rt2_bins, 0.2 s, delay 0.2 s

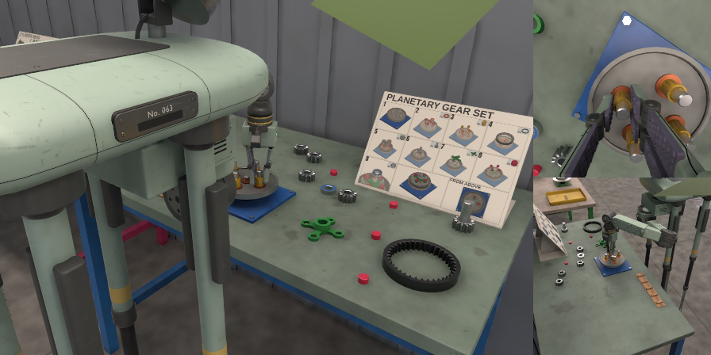R 524 79 82, 0 0 -100, -50 87 0, 20. Base. Camera -328 -575 600, 72 54 -44, 60 -80 1

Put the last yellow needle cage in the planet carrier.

0 128 128 128 128 128 128 181 128 128 128
